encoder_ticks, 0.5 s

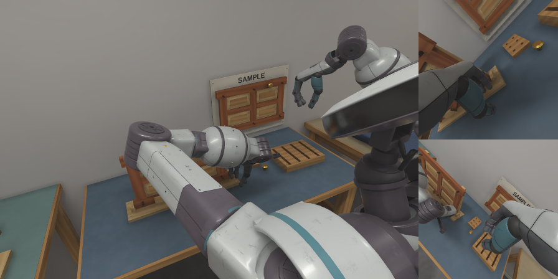R joints 97 58 -30 121 78 -102 32, 626 -283 1236, 0 -1 -100, 95 31 0, 20, tips 21 38 154, 34 78 155, 9 78 155. L joints 126 20 -115 108 51 -82 96, 714 -18 887, 2 23 -97, -100 -5 -3, 43, tips 21 -27 153, 34 -89 155, 9 -90 154. Torso joints 429. Base. Camera -65 369 1610, 82 -28 -50, -37 -93 -9
3146,2708,1708,3421,2931,890,2408,20,21,38,154,34,78,155,9,78,155,3482,2278,739,3280,2630,1114,3141,43,21,-27,153,34,-89,155,9,-90,154,429,0,0,2048

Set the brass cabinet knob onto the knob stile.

3149,2706,1708,3419,2933,887,2409,20,22,38,154,34,78,155,9,78,154,3423,2099,820,3022,2695,1058,3251,43,22,-26,153,34,-90,155,9,-90,154,428,0,0,2048
